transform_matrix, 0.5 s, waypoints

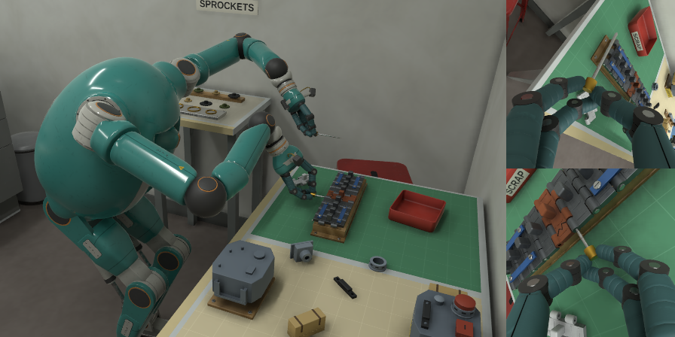R 586 -8 36, 61 6 -79, -54 -71 -46, 0, tips 0 -7 144, 12 13 146, -12 -4 142. L 545 220 122, 61 -35 -71, 36 -67 65, 0, tips 0 8 145, 12 -13 146, -12 2 144. Base. Camera 738 -1139 675, -24 86 -45, 96 28 2
right matrix: 0.587 -0.535 0.607 0.586 -0.706 -0.705 0.061 -0.008 0.395 -0.464 -0.792 0.036; gripper: 0.000; thumb: 0.000 -0.007 0.144; index: 0.012 0.013 0.146; middle: -0.012 -0.004 0.142
left matrix: 0.701 0.363 0.614 0.545 0.654 -0.670 -0.350 0.220 0.285 0.647 -0.707 0.122; gripper: 0.000; thumb: 0.000 0.008 0.145; index: 0.012 -0.013 0.146; middle: -0.012 0.002 0.144
base: 0.000 0.000 0.000

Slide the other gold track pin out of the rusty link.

right matrix: 0.591 -0.539 0.601 0.559 -0.705 -0.707 0.059 -0.007 0.393 -0.459 -0.797 0.036; thumb: 0.000 0.020 0.127; index: 0.012 -0.010 0.134; middle: -0.012 -0.017 0.134
left matrix: 0.700 0.362 0.615 0.545 0.654 -0.670 -0.350 0.220 0.286 0.648 -0.706 0.122; thumb: 0.000 -0.002 0.140; index: 0.012 0.001 0.140; middle: -0.012 0.007 0.142
